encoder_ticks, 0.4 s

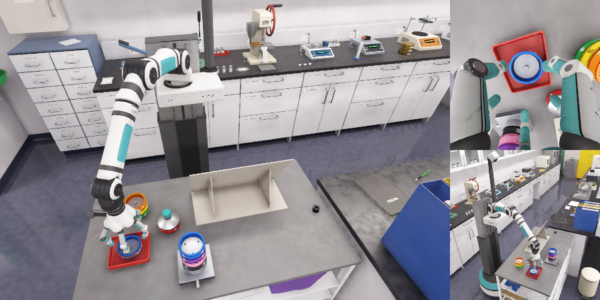R joints 24 71 57 1 51 -134, 696 -278 111, 1 0 -100, -34 94 0, 101, tips 0 -58 146, 56 -18 146, 34 47 146, -35 47 147, -55 -18 146. Torso joints 836. Base. Camera 1287 -45 943, -75 17 -64, 23 97 -1
2319,2855,2696,2057,2633,524,101,0,-58,146,56,-18,146,34,47,146,-35,47,147,-55,-18,146,836,0,0,2048

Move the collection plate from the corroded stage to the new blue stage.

2331,2916,2645,2049,2629,542,101,0,-59,146,56,-18,146,35,48,146,-35,47,146,-56,-18,146,836,0,0,2048
